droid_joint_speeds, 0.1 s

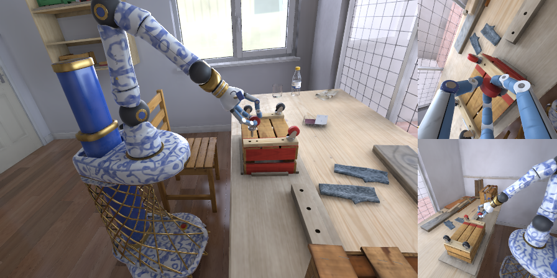R joints -66 -4 -55 138 -98 1 -86, 505 87 1010, 69 16 -70, -69 -16 -71, 21, tips 0 -17 146, 16 8 146, -17 10 146. Torso joints 493. Base. Camera 620 -635 1333, -34 81 -48, 94 33 -10

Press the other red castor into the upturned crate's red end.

[-1.33, -0.09, -1.21, 0.11, -1.37, 0.25, 1.36, 0.96, 0.000, 0.000, 0.000, 0.000, 0.000, 0.000, 0.000, 0.000, 0.000, -0.009, 0.000, 0.000, 0.00]
